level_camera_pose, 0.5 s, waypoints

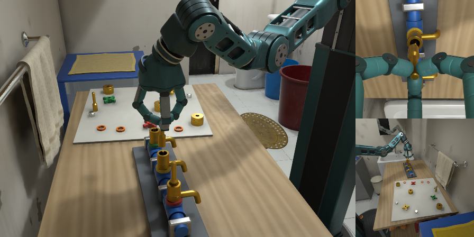R -32 334 609, 0 100 0, 94 0 -34, 5, tips 0 -11 135, 9 5 136, -9 5 136. Base. Camera 504, 0 46 89, 100 0 0
R492583402500600500594500466005t500500500i500500500m500500500 B500500500

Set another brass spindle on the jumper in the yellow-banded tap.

R492587402502600499594498466000t500507495i488493491m512493490
